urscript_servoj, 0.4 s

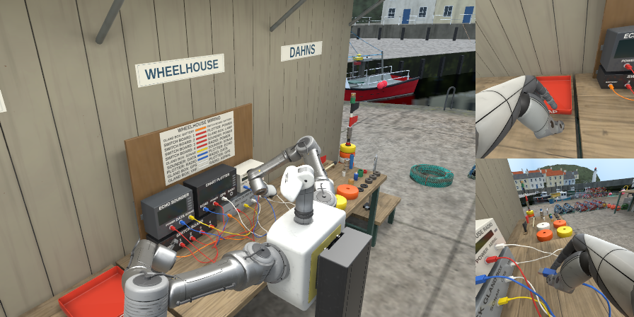R joints 100 73 -121 101 -120 86 4, 603 -514 199, 56 -30 -77, -47 -88 1, 2, tips 16 37 134, 17 63 135, 7 49 67, -11 47 60. L joints 109 106 -117 130 -117 40 -88, 499 344 252, 17 -38 -91, -91 -41 0, 16, tips 15 -28 134, 16 -74 135, 7 -47 80, -11 -44 71. Torso joints 783. Base. Camera -442 903 1168, 61 -69 -38, -76 -65 -3
servoj([1.7538, 1.2766, -2.1046, 1.7604, -2.0883, 1.4967, 0.0681]) # right
rq_move(249) # right
set_thumb([0.016, 0.037, 0.134]) # right
set_index([0.017, 0.063, 0.135]) # right
set_middle([0.007, 0.049, 0.067]) # right
set_ring([-0.011, 0.047, 0.060]) # right
servoj([1.9077, 1.8562, -2.0375, 2.2640, -2.0360, 0.7026, -1.5430]) # left
rq_move(216) # left
set_thumb([0.015, -0.028, 0.134]) # left
set_index([0.016, -0.074, 0.135]) # left
set_middle([0.007, -0.047, 0.080]) # left
set_ring([-0.011, -0.044, 0.071]) # left
set_torso([0.783])
set_base([0.000, 0.000, 0.0000])

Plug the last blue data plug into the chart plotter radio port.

servoj([1.7609, 1.1996, -2.0632, 1.6915, -2.1950, 1.2929, -0.1436]) # right
rq_move(255) # right
set_thumb([0.020, 0.070, 0.119]) # right
set_index([0.023, 0.031, 0.119]) # right
set_middle([0.007, 0.049, 0.068]) # right
servoj([1.9080, 1.8551, -2.0375, 2.2621, -2.0338, 0.7019, -1.5445]) # left
set_middle([0.007, -0.048, 0.080]) # left
set_ring([-0.011, -0.044, 0.070]) # left
